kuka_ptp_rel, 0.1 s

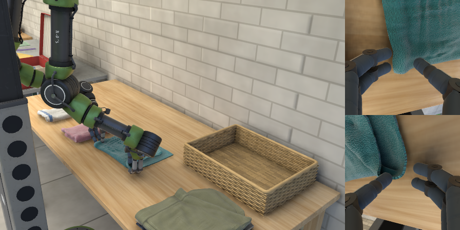R joints 43 -16 80 52 -105 56, 269 -220 34, 3 42 -91, -22 -88 -41, 28, tips 0 -24 145, 12 23 147, -12 20 146. L joints -9 -23 89 62 -67 76, 266 59 35, 1 -29 -96, 5 -96 29, 31, tips 0 24 145, 12 -23 146, -12 -23 146. Torso joints 820. Base. Camera -325 -1239 777, 56 72 -41, 79 -61 2

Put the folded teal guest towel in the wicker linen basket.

R: PTP_REL {A1 0.37, A2 0.12, A3 0.16, A4 -0.16, A5 -0.43, A6 0.01}
R: GRIP(30.6)
L: PTP_REL {A1 0.52, A2 -0.25, A3 0.53, A4 -0.23, A5 -0.55, A6 0.03}
L: GRIP(30.8)
